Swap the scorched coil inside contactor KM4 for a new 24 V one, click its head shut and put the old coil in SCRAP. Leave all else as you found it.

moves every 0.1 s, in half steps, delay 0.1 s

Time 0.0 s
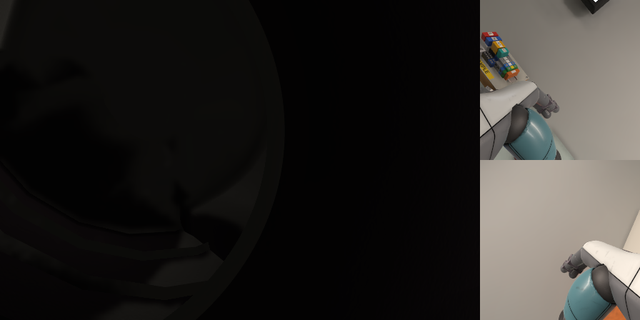C510 R566511465407507536536503593119t521486652i530630654m506630655e658590361 L432535386542512590591495458119t521513652i530370654m506370654e450604241

hold
B496500500
B485500500
B470500500
B456501500
B445501500
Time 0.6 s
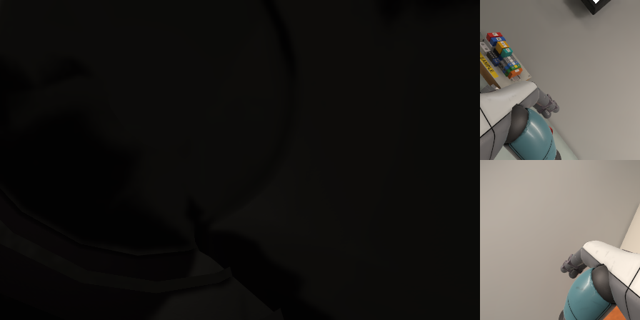C510 R568512462407508536536504593119t521486652i530630654m506630655e660590356 L434536382543513590591495458119t521513652i530370654m506370654e453604236

B439501500
B437500500
B440500501
B446500501
B457501500
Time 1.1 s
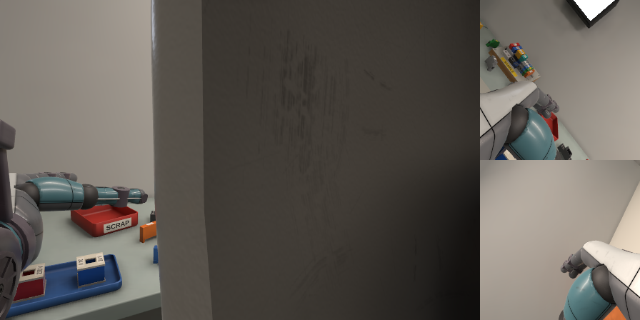C510 R585510431407507536536503593119t521486652i530630654m506630655e675590330 L452535352542512590591495458119t521513652i530370654m506370654e468604210

B471501500
B487500500
hold
hold
hold
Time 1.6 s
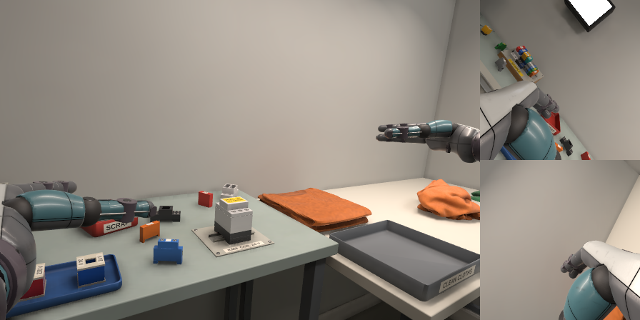C510 R590510422407507536536503593119t521486652i530630654m506630655e682590318 L457535343542512590591495458119t521514652i530370654m506370654e475604198

hold
hold
hold
hold
hold
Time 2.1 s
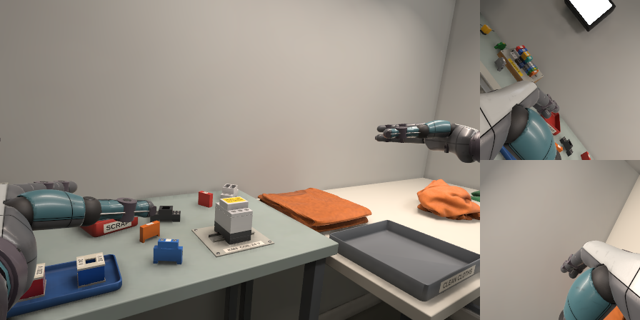C510 R590511423407507536536503593119t521486652i530630654m506630655e682590319 L456535344542512590591495458119t521514652i530370654m506370654e475604198

hold
hold
Li499500500m500504500
Li497500500m500529496
Li494500499m501562475
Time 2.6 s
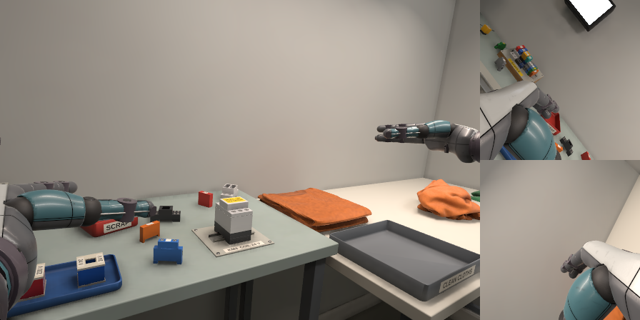C510 R590511423407507536536503593119t521486652i530630654m506630655e682590319 L456535344542512590591495458119t521514652i530370654m506371654e475604198

Li493500499m502562452
Lm502538450
Lm502514470
Lm501504490
Lm500502493
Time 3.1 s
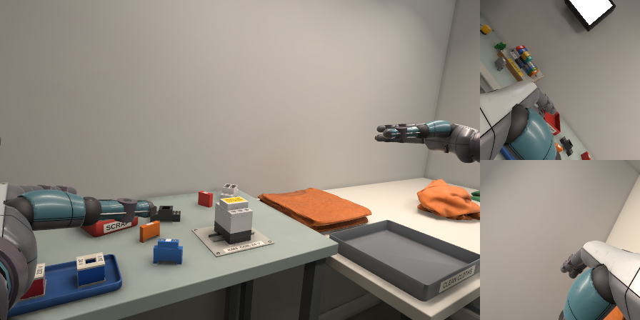C510 R590511423407507536536503593119t521486652i530630654m506630655e682590319 L456535344542512590591495458085t521514652i522371653m508445599e475604198

hold
R496498500499500497500 L499500502501500503500t500498501i500509502
R477496501496496491500 L498502512504502509500t500495501i500513502m500500499
R452490501492492485500 L496502528507504517500t500492501i500514501
R428488502488490475500 L495504543509506525500t500490501i500511500
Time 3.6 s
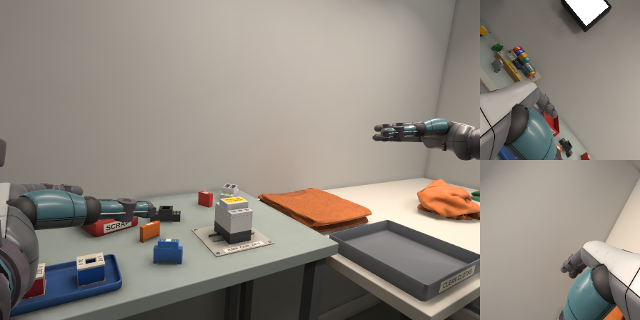C510 R588510423407510535535504593119t521486652i530630654m506630655e683589321 L456535344542513590591498458079t521512652i522379654m508446593e474603198

R416488500488490468500 L493504551512508532500t500489501i500510500
R416488500488488464500 L490504552511510533500
R421490498490488463500e519382617 L489502549511512533500i500506500
R434492496493490467500e508390600 L491500543507514529500t500498498i500505500
R445496497493492471500e511392581 L492500536505516525500t500494499
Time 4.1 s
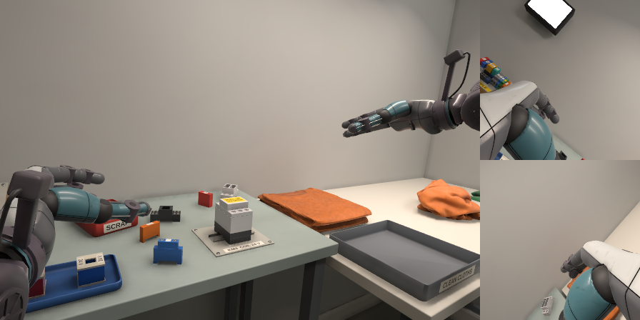C510 R566509422411540523527504596119t521486652i530630654m506630655e689565349 L454536358546517587583528451057t522498654i522395654m508446593e464599202

R452496497494492474500 L494498533504516522500t500491499
R454498498496492473500e460448569 L493496530501516523500t500499500
R450500496497492471500e427484572 L493494530498516521500t500491500i500510499m500500499
R446500496496492470500e419484574 L491492529495518522500t500497500i499500500m501500500
R445498493497492469500e420470573 L491492529493518526500t500495500i500502500
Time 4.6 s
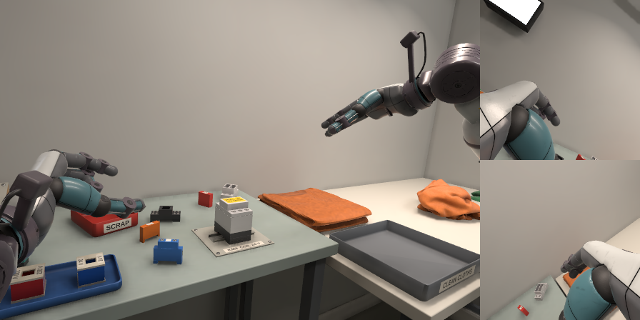C510 R554510421422561516521502598119t521486652i530630654m506630655e682548368 L453536366554527580567544440043t522488653i522403654m508446592e441581202

R446498491497492467500e417464569 L491488529489516528500t500499500i500495500m500500501e403374516
R444500490498490462500e409462567 L493486530486516531500i500497500e421388528
R439502490498488462500e406458565 L495484531485514533500e434398535
R438502489499488461500e418438560 L495486529484512534500e445412539
R439504487499488461500e434418555 L498486529483508536500e458432543
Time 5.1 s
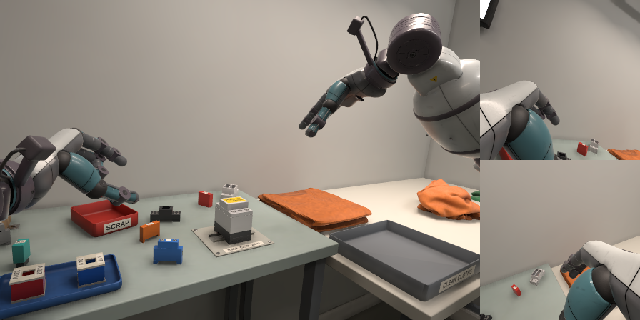C510 R540511418444582508513499599119t521486652i530630654m506630655e660539386 L451535373554549569546552428044t522486653i521398654m508446593e419554207

R442506485498486462500e446408546 L502482526481506535500e471452550
R443512483496482466500e453414536 L503482524480506537500e478466554
R449520486497478471500e464432524 L503484524480504537500e483472557
R454530489496474478500e478450515 L504486522481502535500
R464544492496468486500e505474503 L507484520481500535500
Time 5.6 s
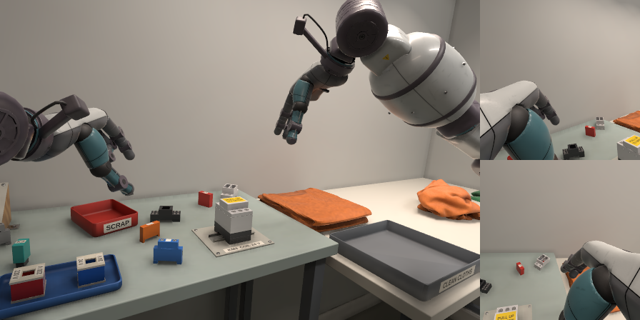C510 R527515414471596501497499600119t521486652i530630654m506630655e645518397 L451532379537574556525550417044t522486653i521398654m508446593e411542220

R471554495496464495500e526504494 L508482518481500535500
R481560501497462505500 L510482519479498534500
R486564501496460512500e545556476 L510486519479496534500
R490560506497464514500e547560473 L509488516482496533500
R492556507497468514500 L509490514484498530500
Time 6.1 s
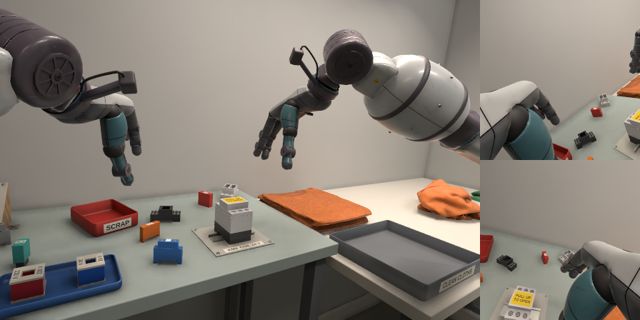C510 R521529413475596489465502594119t521486652i530630654m506630655e649519396 L451529384512590542512541409044t522486653i521398654m508446593e409535237

R495542504498476512500 L507492508488498523500
R498530504499482511500 L503492504491498516500
R499514502 L502494501495498509500
hold
R500500500499500502500
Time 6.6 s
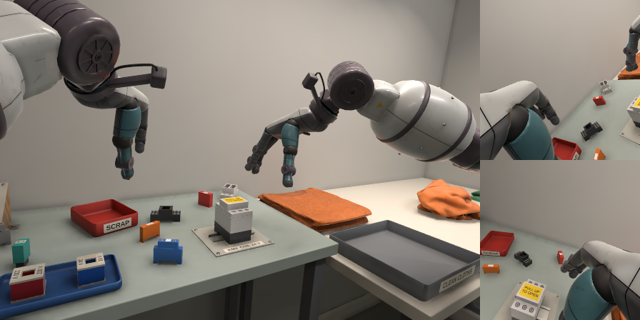C510 R519537414470594483451500587119t521486652i530630654m506630655e657527391 L452528385497594534508534406044t522486653i521398654m508446593e409531247

hold
hold
R485518499t500501501i500499501m500498500
R469536499t500505501i500495501m500495500
R450556500500498500500t500506501i500495501m500495500
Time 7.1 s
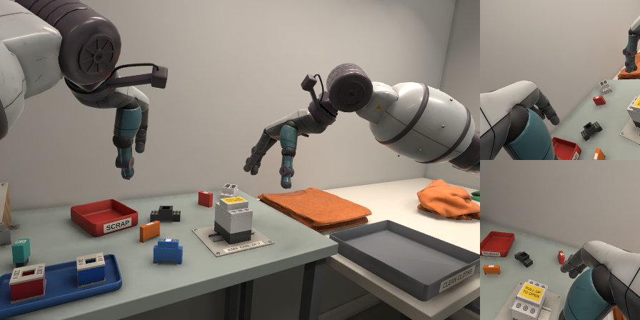C510 R518539413470594483451500587119t521487652i530628654m506629654e656528391 L452528385497594534508534406044t522486653i521398654m508446593e409531247

R443564501500498500500t500507501i500497500m500495500
R446566498i500502499m500495500
R457560495i500504498m500495500
R466554495i500505498m500495500
R472550494i500505498m500495500
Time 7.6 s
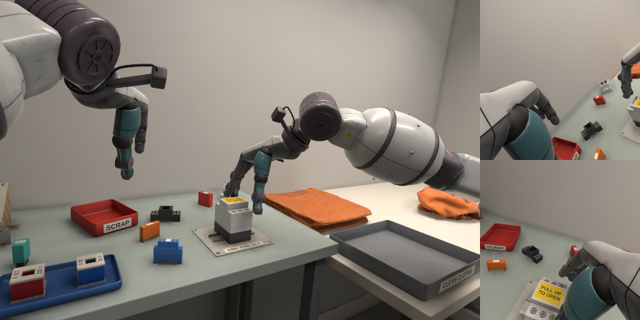C510 R506554413470594482450500586104t521495654i529618657m506621654e646536392 L452528385497594534508534406044t522486653i521398654m508446593e409531247

R478542495t500501499i500506498m500495500
R484534496t500504499i500510497m500495500
R490520497t500505500m500495500
Rt500505500m500495500
Rt500506500m500495500 L500500500
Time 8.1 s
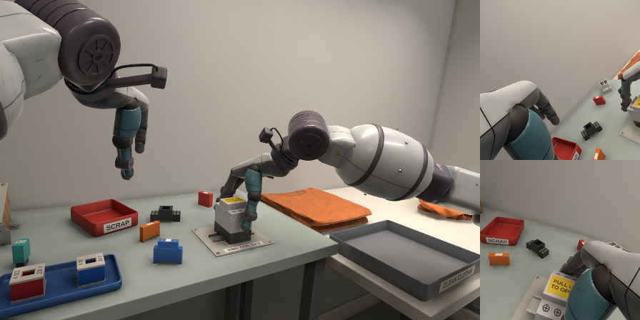C510 R501564412470594483450500587098t522500653i529623656m506613654e643541391 L452528385497594534508534406044t522486653i521398654m508446593e409531247

Rm500495500
Rt500505500m500495500
Rt500505500m500495500
Rt500505500m500495500
Rt500505500m500501500
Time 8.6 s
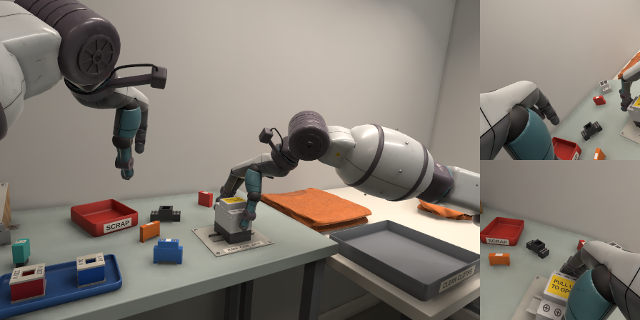C510 R501563412470594483450500587086t522508653i529624655m506606655e642541391 L452528385497594534508534406044t522486653i521398654m508446593e409531247

Rt500508500i500499500m500498499
Rt501524499i500488503m500492499
Rt502538495i500478503m500485498
Rt503541493i500480502m500483497
Rt503542492i500483501m500481497
Rm500483497
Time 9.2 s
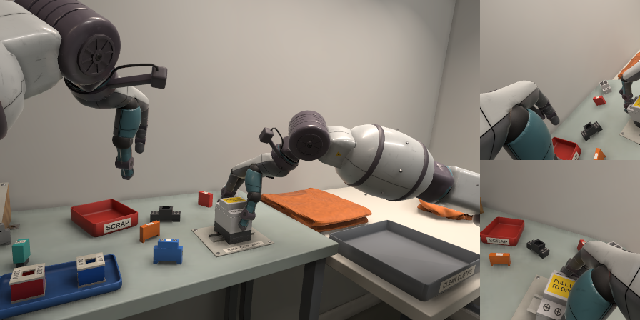C510 R501563412470594482450500586077t521511653i529612658m506605654e642541391 L452528385497594534508534406044t522486653i521398654m508446593e409531247

R500500500502500501500
Rt503544491
hold
R501490498
R501478498
R501468498
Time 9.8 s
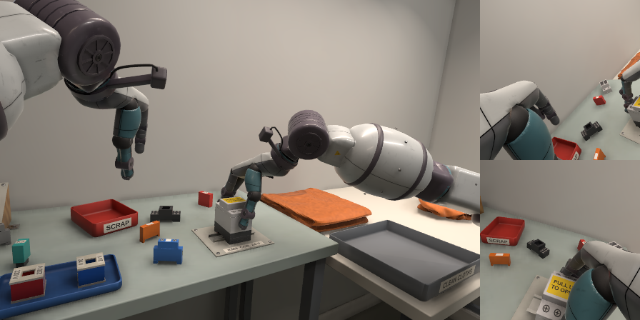C510 R501563412470594482449501586077t521510654i529611658m506604654e642541391 L452528385497594534508534406044t522486653i521398654m508446593e409531247

R503456499
R503442499
R506446501i499487501 L504500497500502500500
R515442510 L514508508498508504500
R533440523 L529514513498516508500
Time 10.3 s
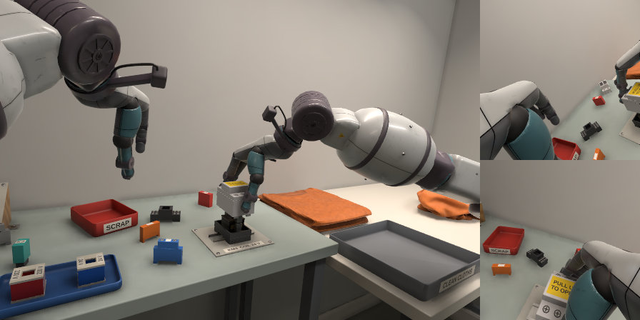C510 R501553411470594483450500586077t521510653i529610658m505604654e641537393 L452528385497594534507534406044t522486653i521398654m508446593e409531247

R560456537 L549518519497526514500
R582478546 L561522522495534518500
R593492555 L568524525495536518500
R594498558 L567524527495536518500
R594500558 L565526526493538517500e511492551
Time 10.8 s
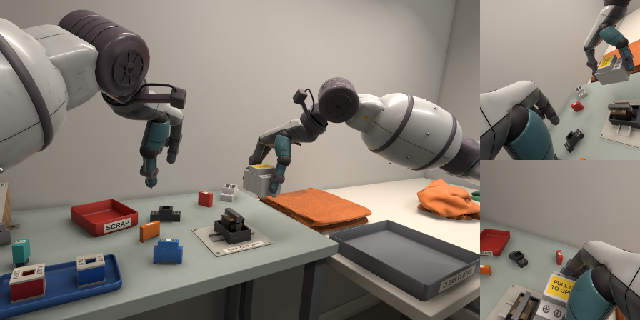C510 R519544423470594483450500586077t521510653i529610658m505604654e655530391 L466533390493594532478530407044t522486653i521398654m508446593e411532255

R593500555 L565526524493538517500
R595498556 L565524524495538518500
R593498555 L566524524495536518500
R586500551 L566524524495536518500
R576500545 L566526524495538518500
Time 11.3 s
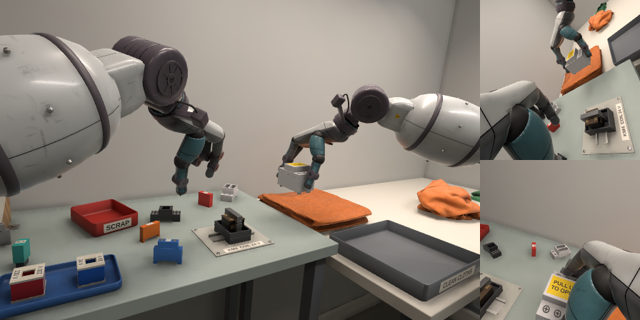C510 R543544437470594483449500586077t521510653i529610658m505604654e674525383 L482540397488595530445519419044t522486653i521398654m508446593e414531269

R558500536 L566526524495538518500
R539498525 L564524525495536518500
R520498513 L560524523493534517500
L556522519494532515500e527486555
L544516515496524512500
